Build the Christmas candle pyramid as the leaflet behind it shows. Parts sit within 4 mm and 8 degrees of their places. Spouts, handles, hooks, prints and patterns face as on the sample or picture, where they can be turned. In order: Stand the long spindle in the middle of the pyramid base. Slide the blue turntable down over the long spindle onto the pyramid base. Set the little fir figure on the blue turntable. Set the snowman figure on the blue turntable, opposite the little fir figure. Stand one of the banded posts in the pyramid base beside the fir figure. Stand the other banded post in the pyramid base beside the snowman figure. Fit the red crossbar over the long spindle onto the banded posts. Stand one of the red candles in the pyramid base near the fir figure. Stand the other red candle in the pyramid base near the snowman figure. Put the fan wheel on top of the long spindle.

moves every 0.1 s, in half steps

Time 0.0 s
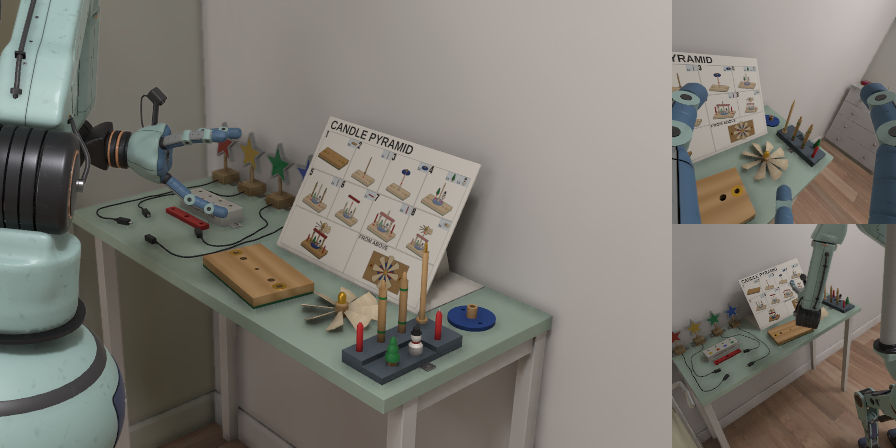C522 R455618597600507493491526404142t500418647i571541647m429541647e409533572

hold
B500502502
B499506507
B497511514
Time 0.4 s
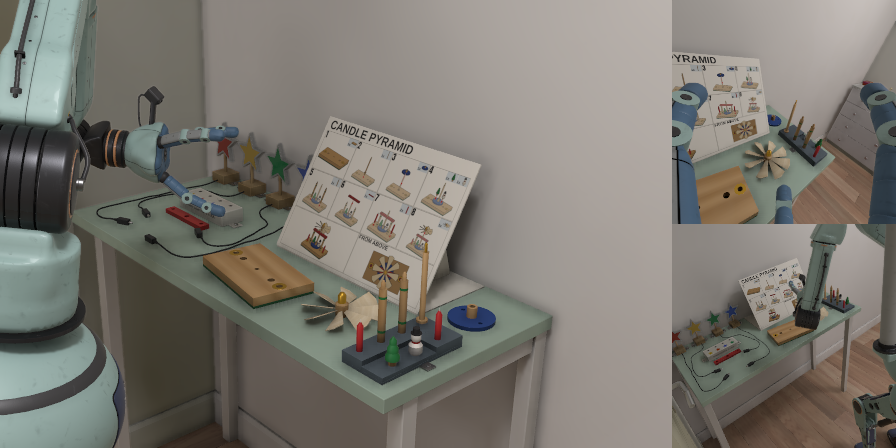C522 R453618599600507494493526404142t500418647i571541647m429541647e408533573

B496517522
B495523528
B494527533
B492530538
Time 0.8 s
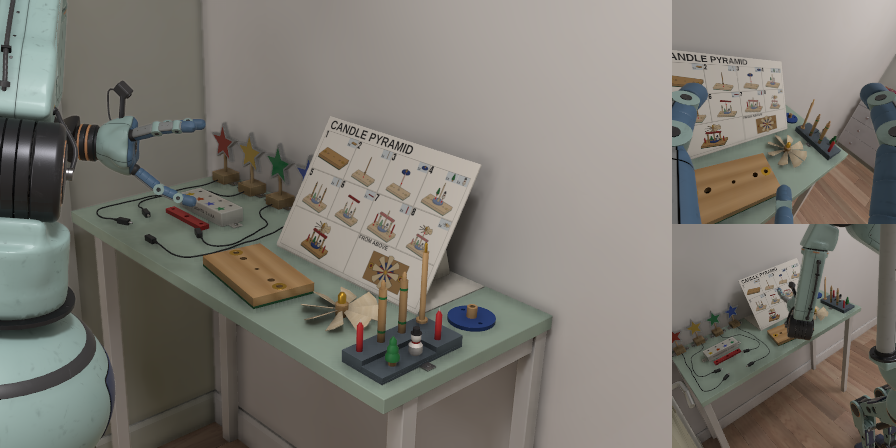C522 R440618609600507502500526403142t500418647i571541647m429541647e397533580

B492532541
B492534542
B491534543
B491534543
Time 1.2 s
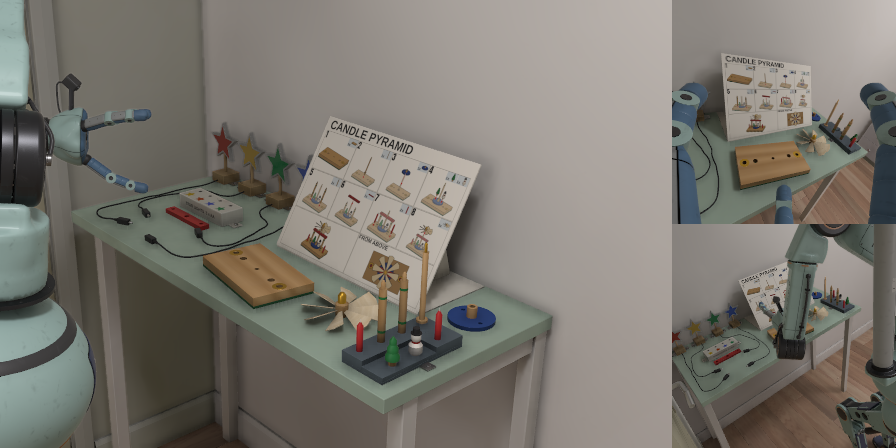C522 R414618626598507516514525404142t500418647i571541647m429541647e378533589

B492533542
B492531539
B493528535
B495523529
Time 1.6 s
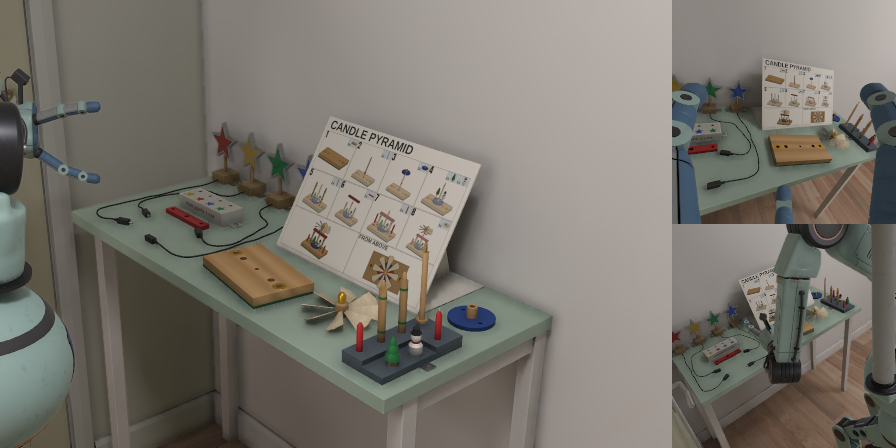C522 R391618636596507528525525407142t500418647i571541647m429541647e359533595

B496518523
B497513517
B498508511
hold
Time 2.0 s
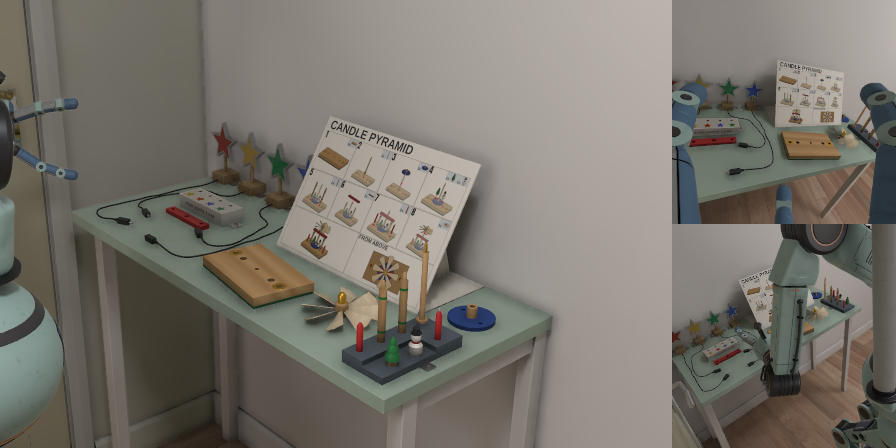C522 R382618639594507532530525408142t500418647i571541647m429541647e350533597

hold
hold
hold
hold
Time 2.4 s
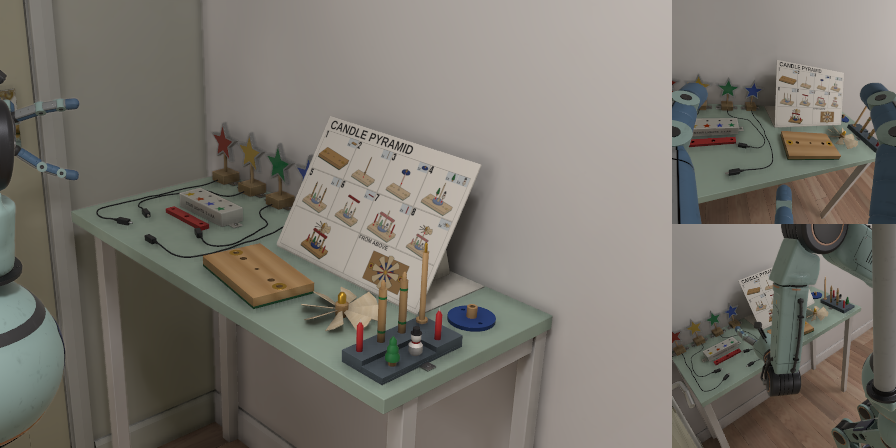C522 R383618639594507532529526408142t500418647i571541647m429541647e350533597

R500502500
R500508500e500508500
R500520498e502520500
R498530498e504532500
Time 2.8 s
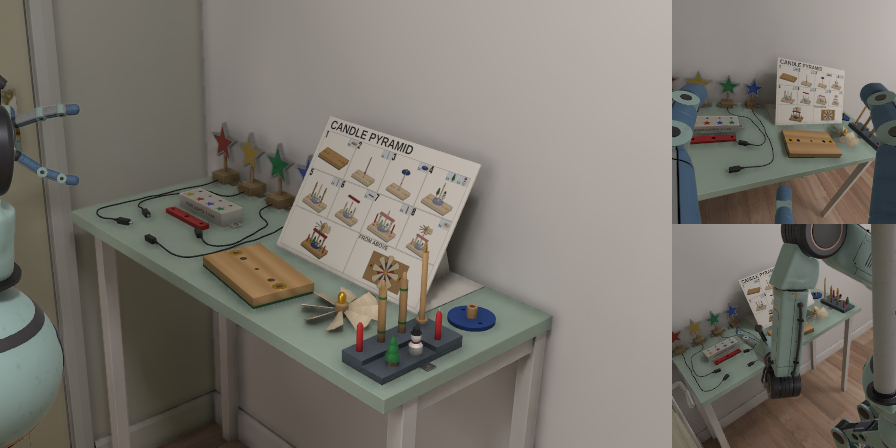C522 R383621638594507532529525408142t500418647i571541647m429541647e350536597

R498540500e504540500
R500548500e502548504
R500550500e501548506
R500544500e502544504
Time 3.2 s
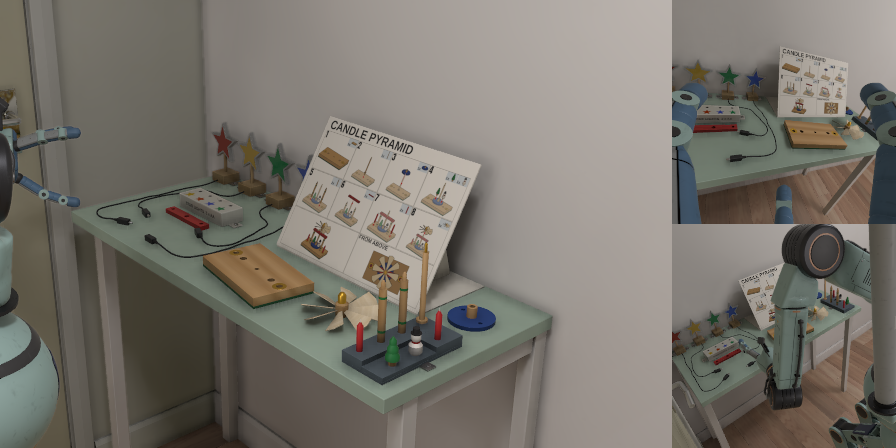C522 R382632638594507532529525408142t500418647i571541647m429541647e351546598

R500540502e504540502
R502538502e504538502
R502538500e504538502
R500540500e504538502
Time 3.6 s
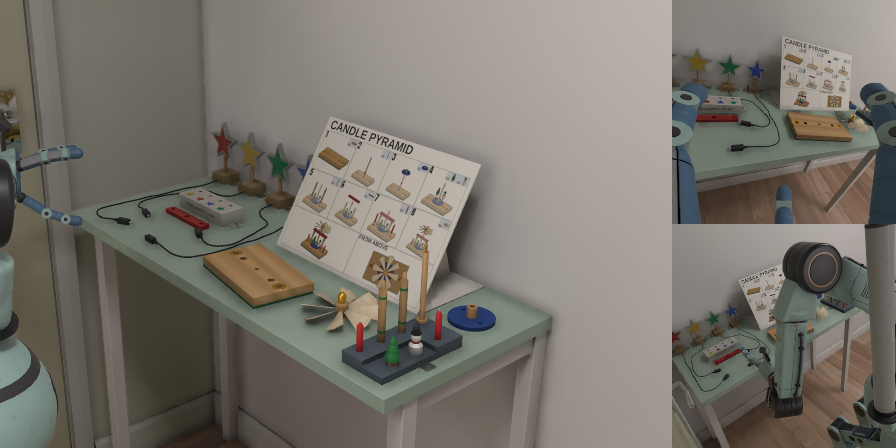C522 R383639638594507532529525408142t500418647i571541647m429541647e351555599

R500540500e504540502
R500542502e504542504
R500540502e504540504
R502540500e506538503
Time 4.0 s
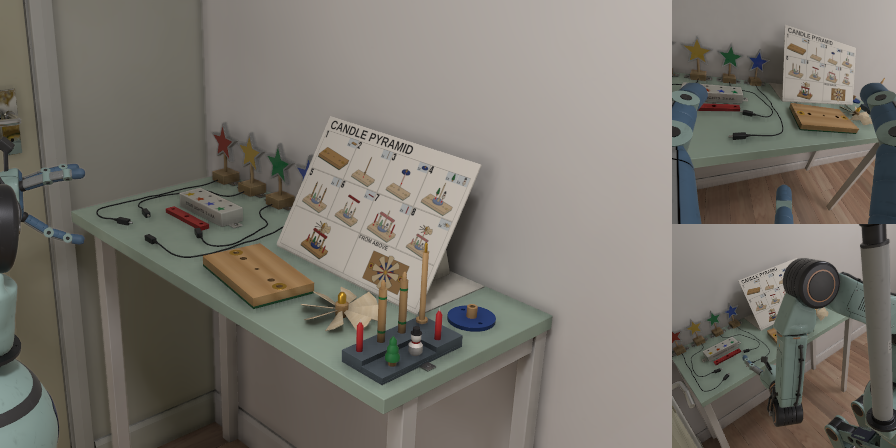C522 R383650639594507532529526408142t500418647i571541647m429541647e352564600

R502540500e506540503
R500540500e506540503
R500540500e506540503
R500540500e506540503
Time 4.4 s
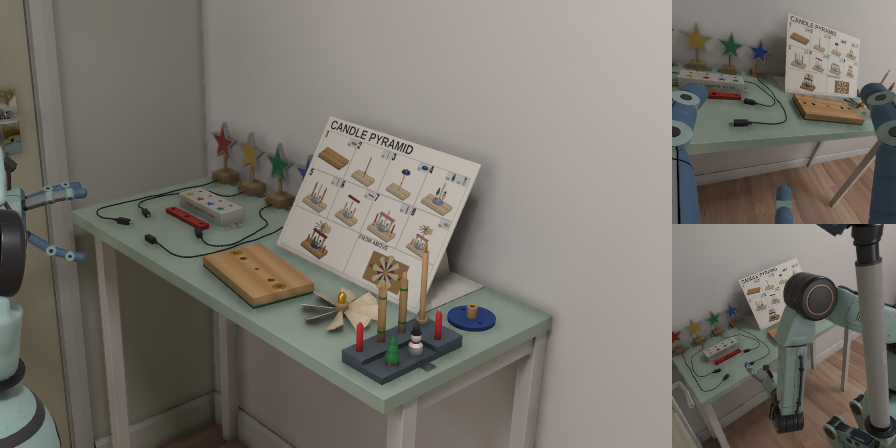C522 R383657639594507532529526408142t500418647i571541647m429541647e354573600

R500534500e508538501
R498522500e510528497
R498512498e506516497
hold
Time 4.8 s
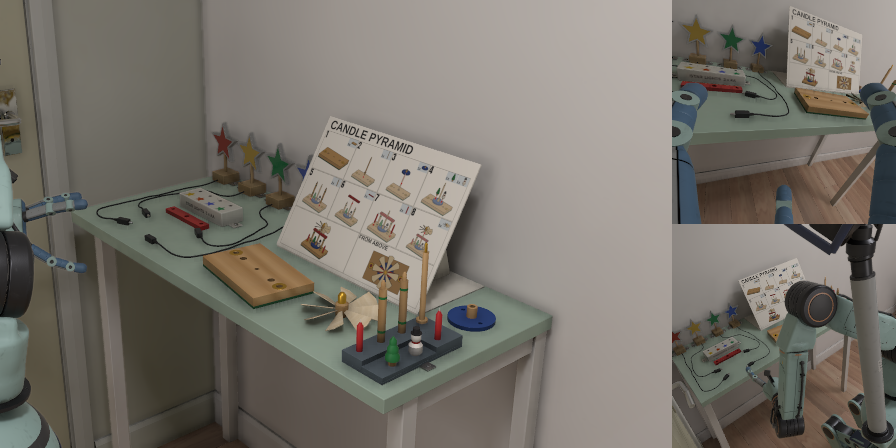C522 R382663639594507532530526408142t500418647i571541647m429541647e355579600

hold
hold
hold
hold
R510496499500504502500t500512500i490494500m510494500
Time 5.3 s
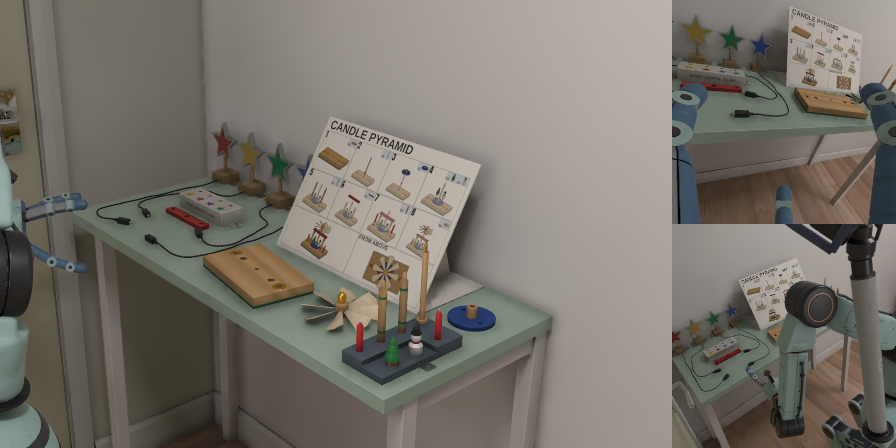C522 R382663638594507532529526408142t500418647i571541647m429541647e355579600

R522490496500510504500
R535484492501516506500t500511499i491495499m509495499
R543480491501522508500t500507499i491495499m509495499
R555478486501530510500t500506500i490495500m510495500
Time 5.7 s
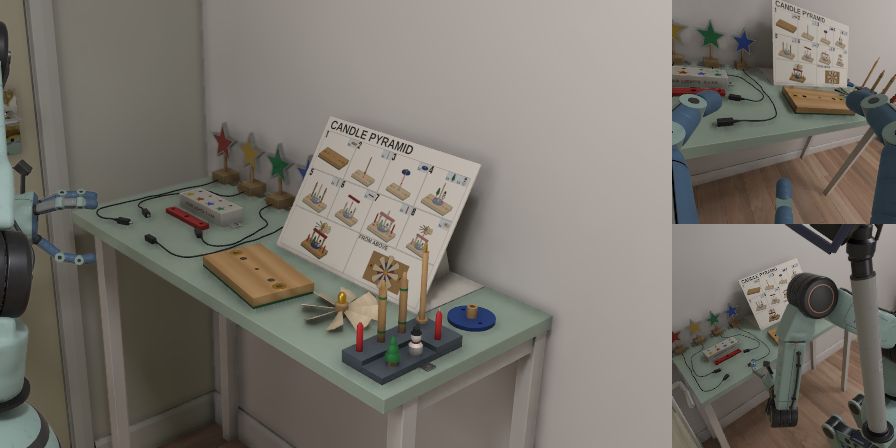C522 R388660637597510523520527406122t500431647i560534647m440534647e361576599

R563478483501532512500t500505500i490494500m510494500
R562474481501534512500t500506500i489494500m511494500
R560472480503534512500t500507500i490494500m510494500
R558470478505534512500t500508500i490494500m510494500
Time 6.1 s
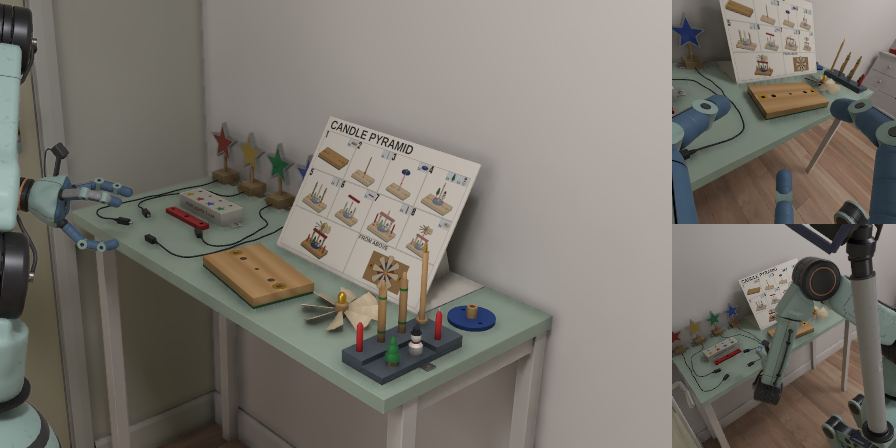C522 R404654632598520496490529405095t500440646i546527647m454527647e373570595

R556468476505534514500t500508500i490494500m510494500
R554466474505534514500t500508500i490494500m510494500
R552466475507534511500t500509500i490494500m510494500
R548466475507534511500t500510500i490494500m510494500
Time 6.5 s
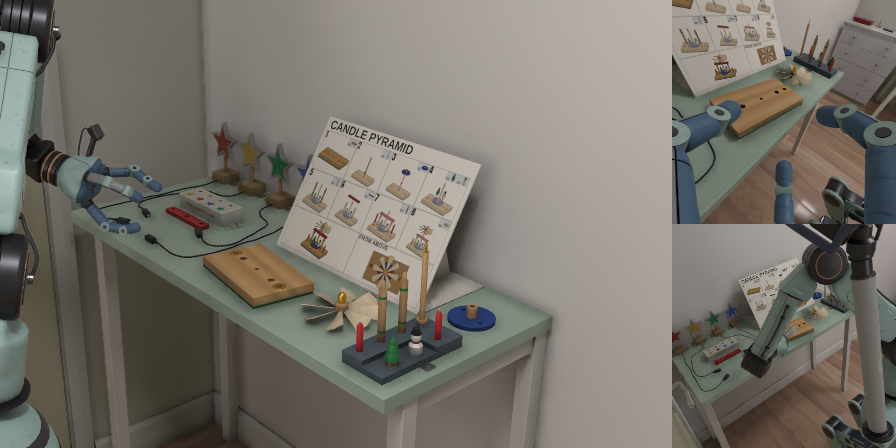C522 R415647626591530472463531412070t500450647i535520647m465520647e383564589

R546464475507534511500t500512500i489494500m511494500
R546466475509534511500t500512500i489494500m511494500
R544468477511534509500t500512500i494497500m506497500
R540468478511532509500t500512500i495497500m505497500
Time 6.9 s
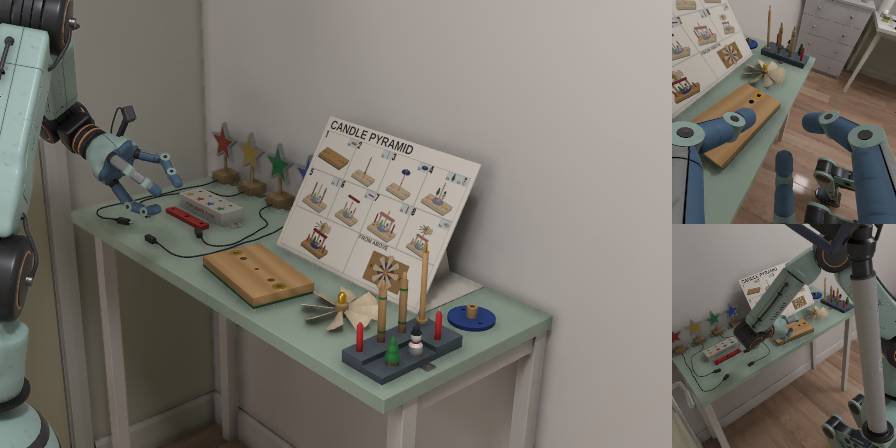C522 R425640620578540452439532428043t500464647i523513647m477513647e391560583

R538470478511532511500t500512500i497498500m503498500
R538472478511532509500t500502499i495497498m505497498
R538472480513532509500t500509496i485491493m515491493
R538476482515532509500t500503499i496498498m504498498
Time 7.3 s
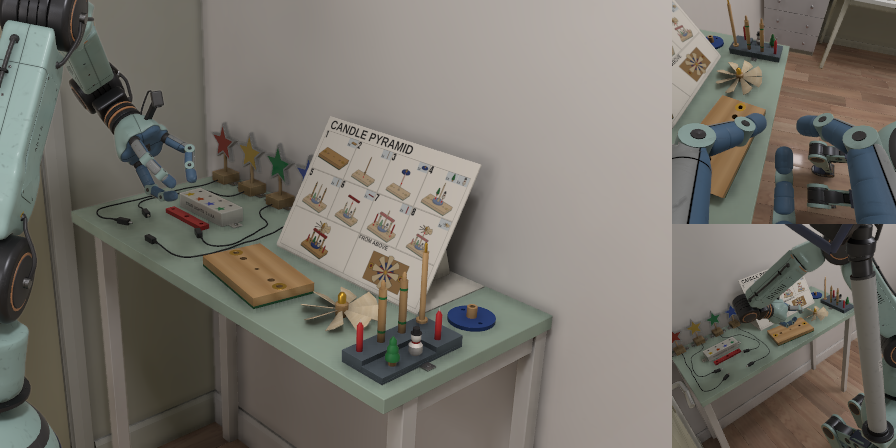C522 R433634614560551439421533449027t500474645i516510645m484510645e397557577

R536478482515532507500t500511497i490494496m510494496
R536480482515534507500t500515495i487492492m513492492
R537482484515532507500t500498501i504502502m496502502
R537484486517530504500t500493504i512507506m488507506
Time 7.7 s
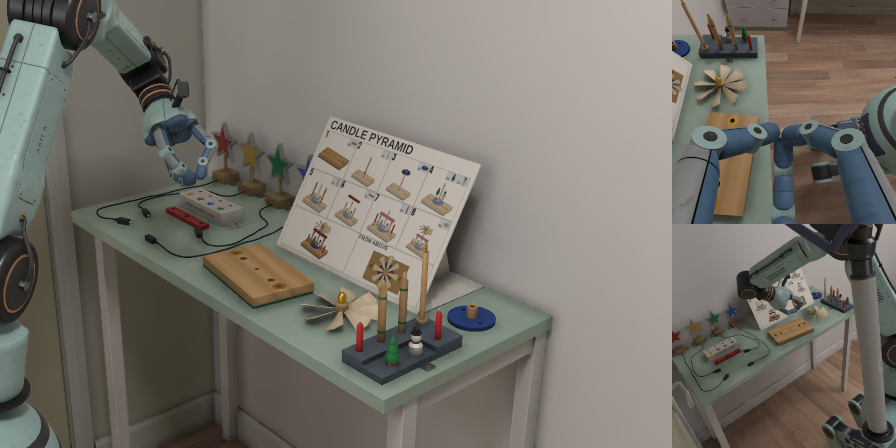C522 R441629610541562433409532474003t500487642i507503640m493503640e402556573

R539486488517532504500
R539490488519532504500
R539494490518530502500
R541496490518530502500
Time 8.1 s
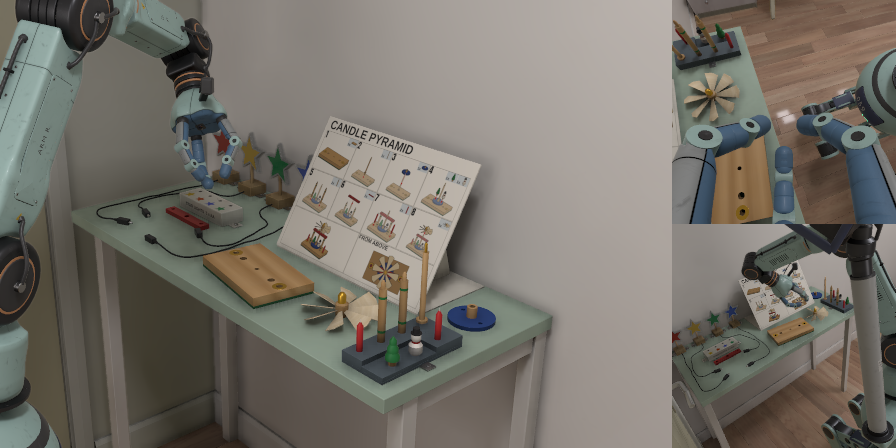C522 R449627608523572434405531502029t500477647i519511647m481511647e406556571

R541498492520530502500
R543500491520530500500
R543502491520530498500
R547504491520530498500
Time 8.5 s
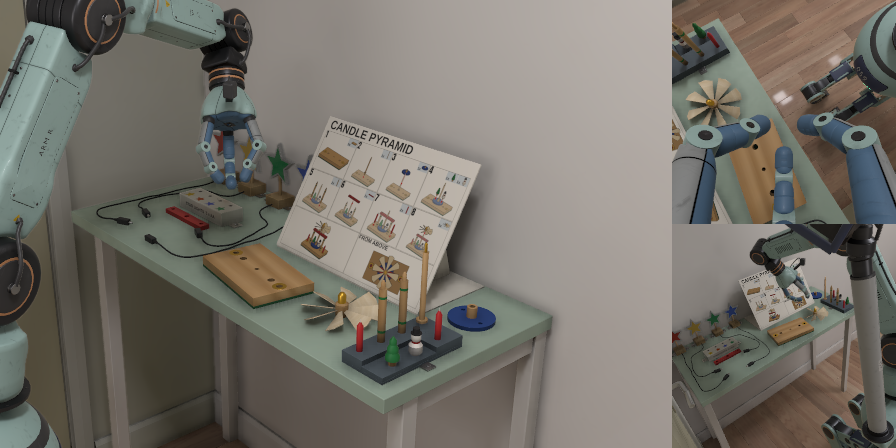C522 R458628606507582443408528528029t500477647i520511647m480511647e410556569

R549506491520530498500
R551508491522528496500
R553508490522528496500
R555508490521530494500
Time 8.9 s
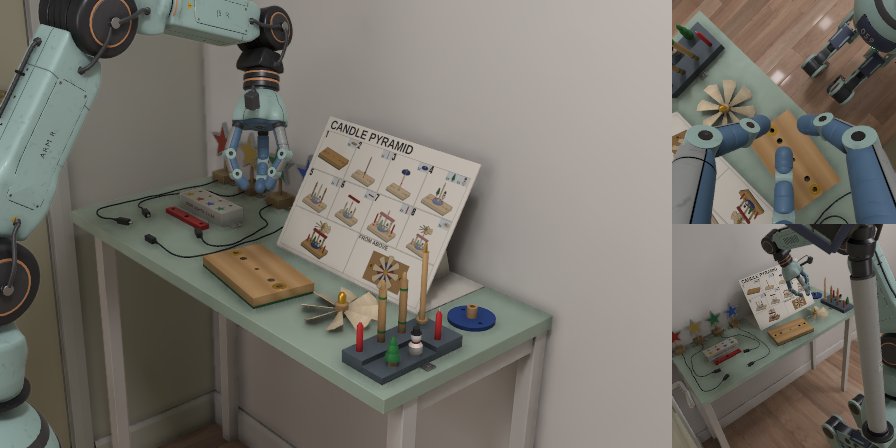C522 R469629604498590456418524552029t500477647i520511647m480511647e415557566

R557510490521530494500
R559510486523528492500
R561510484523526490500
R560508482521526490500
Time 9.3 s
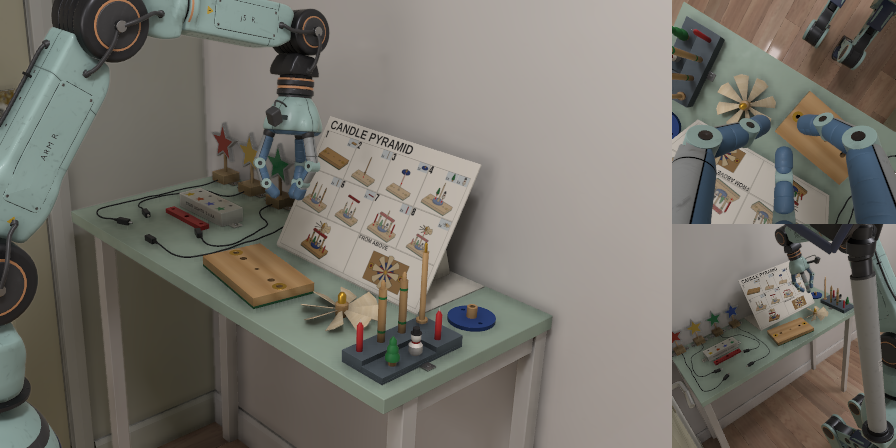C522 R482632602495596473433517572029t500477647i520511647m480511647e419558563

R564508479521528490500
R564506477521528488500
R566504475521528488500
R567500471523528486500
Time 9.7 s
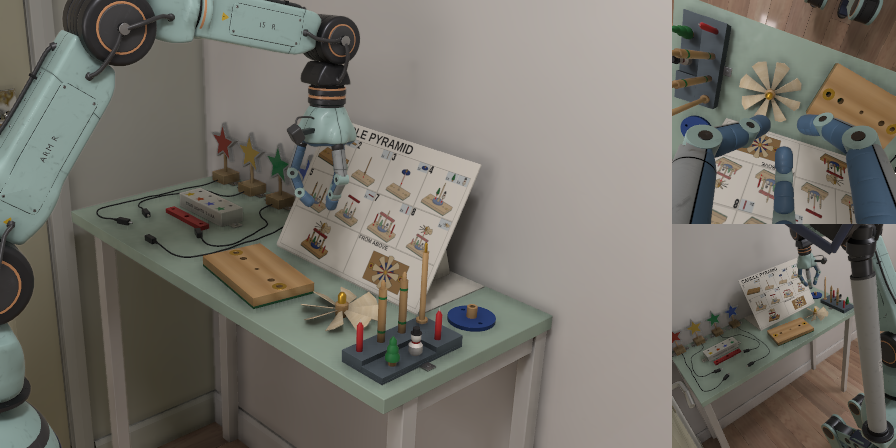C522 R496633598498599489452509587029t500477647i520511647m480511647e423558560

R567498469520526484500
R565494465520526484500
R565490463520526484500
R564486459520526482500
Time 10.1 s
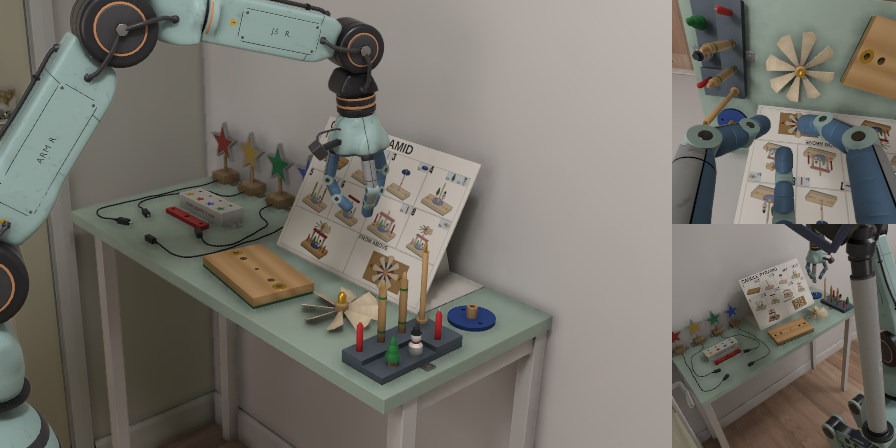C522 R510633592508600503469500595029t500477647i520511647m480511647e425558555

R564480455518524482500
R563474451518524480500
R559472450518524480500
R549474453516522482500
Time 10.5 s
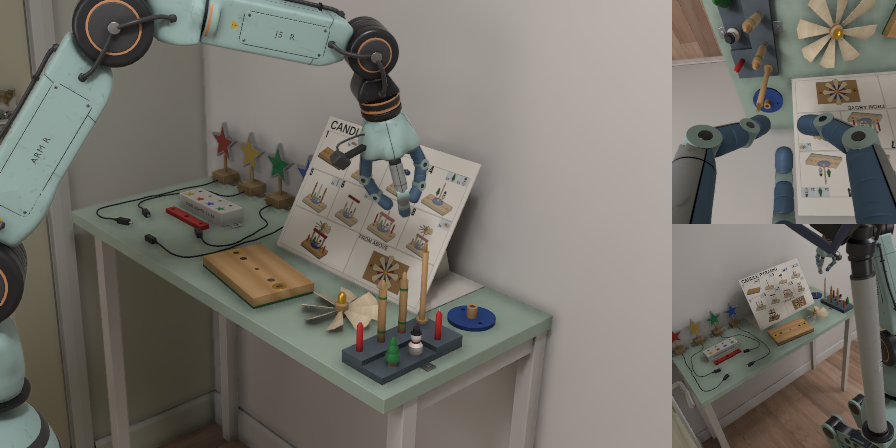C522 R526627580525596515489487599029t500477647i520511647m480511647e426557550

R538478460512518485500
R527486471509512489500
R518494480505508491500
R509498489
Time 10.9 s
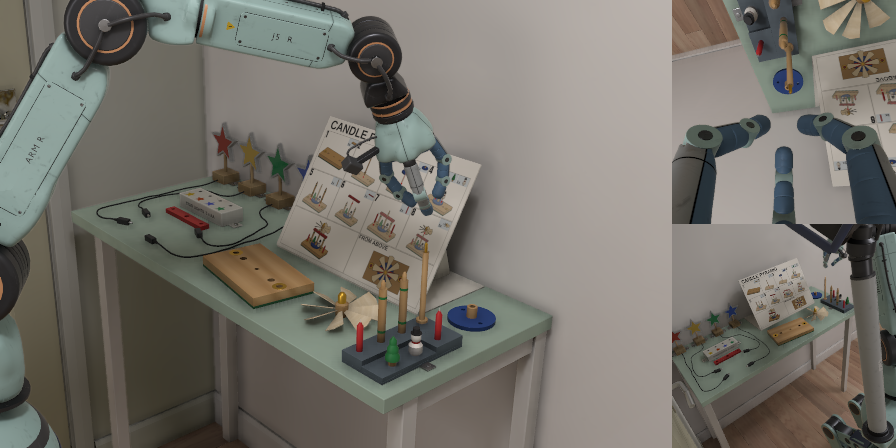C522 R532624574534592519497481598029t500477647i520511647m480511647e425556548

hold
hold
hold
R503506506
R503514512
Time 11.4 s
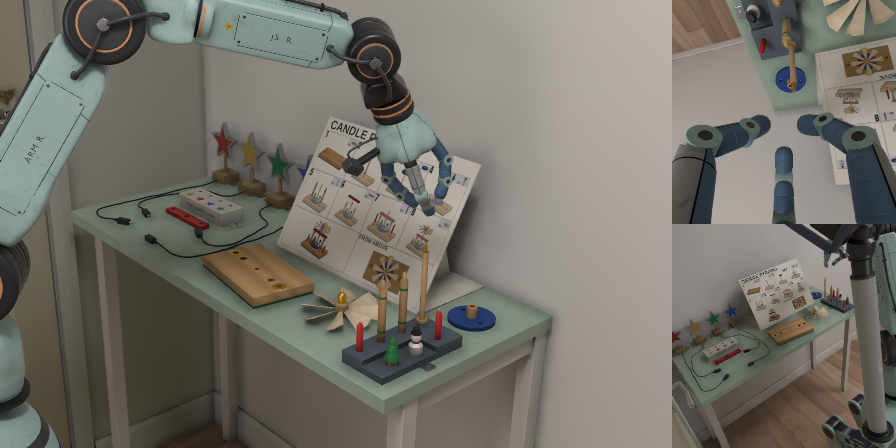C522 R533624573536591519498480598029t500477647i520511647m480511647e425556548

R504526520500498502500
R504536524
R506548517
R503558508
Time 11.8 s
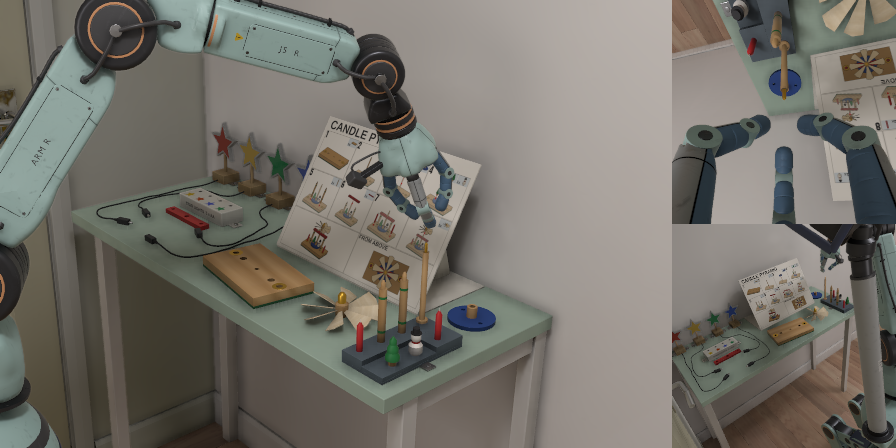C522 R534632578535592520497480598029t500477647i520511647m480511647e428558549

R500564502
R500566500
R500566500
R500564500
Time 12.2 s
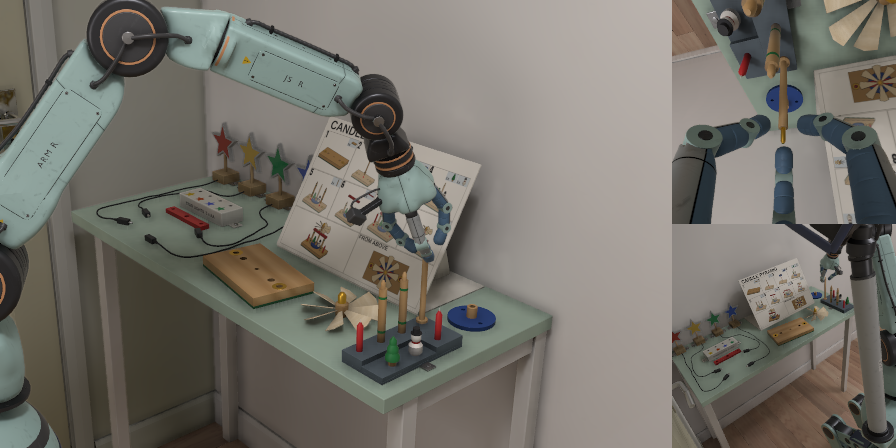C522 R534644578535592520497480598029t500477647i520511647m480511647e431560550

R500554500
R500546498
R500534498
R500522500
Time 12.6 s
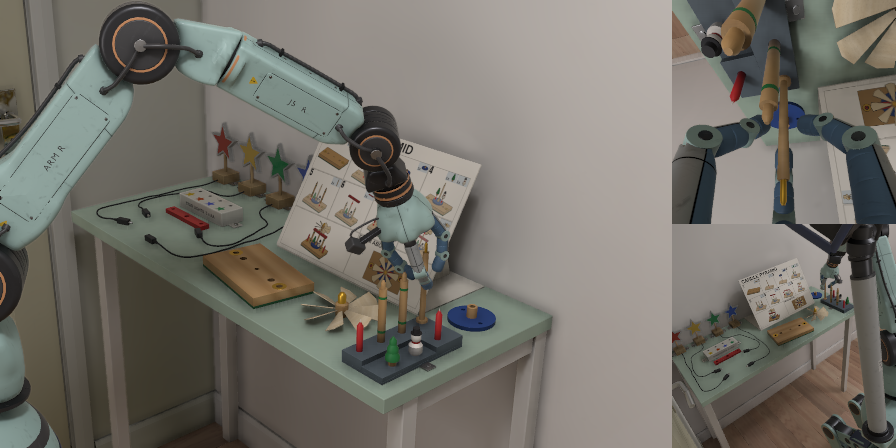C522 R534656578535592520497480598029t500477647i520511647m480511647e434562551

hold
R500502500
Rt500505500i495497500m505497500
hold
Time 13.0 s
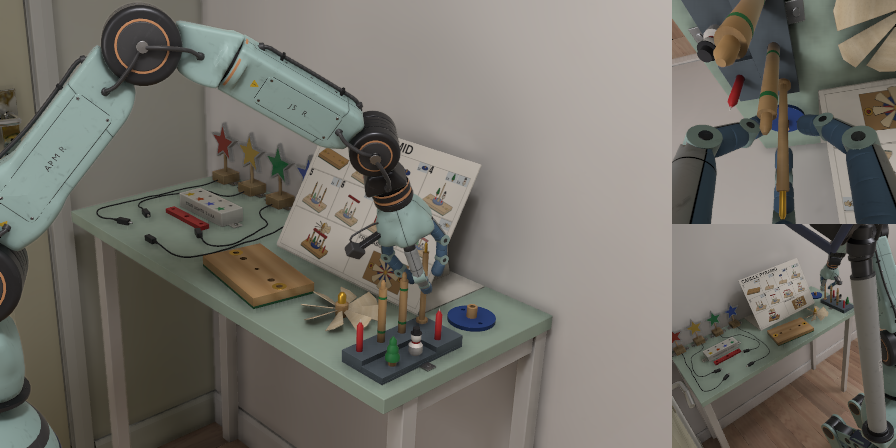C522 R534658578535592520497480598029t500477647i520511647m480511647e435563551

Rt500505500i495497500m505497500
Rt500505500i495497500m505497500
Rt500505500i495497500m505497500
Rt500505500i495497500m505497500
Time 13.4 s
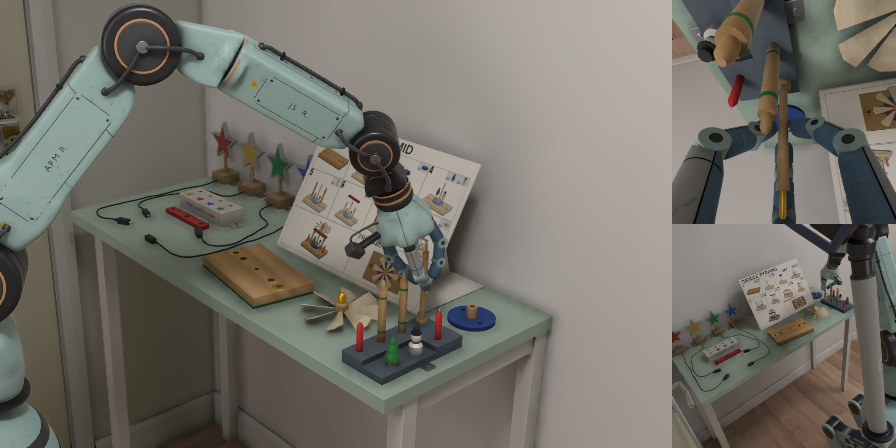C522 R534658578535592520497480598014t500485647i513507647m487507647e435563551

Rt500505500i494497500m506497500
Rt500505500i494497500m506497500
Rt500501500i498499499m502499499
Rt500504498i494496496m506496496
